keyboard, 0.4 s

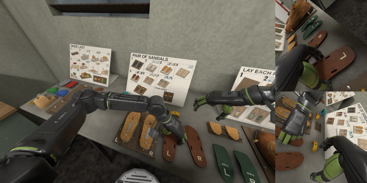R 310 349 239, 1 100 4, -79 -1 61, 74, tips 15 2 124, 24 91 125, 6 91 126, -10 41 66, -22 40 59. L 166 484 179, 1 100 0, -93 1 37, 65, tips 15 -5 124, 24 -85 126, 6 -85 125, -10 -40 66, -21 -39 60. Base. Head 4 42. Camera 1398, 0 68 74, 100 0 0

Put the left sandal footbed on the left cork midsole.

L> d1 r1 x16 thumb 0 -10 0 index -1 5 0 middle 0 4 0 ring 0 0 -3 little 1 -1 -4
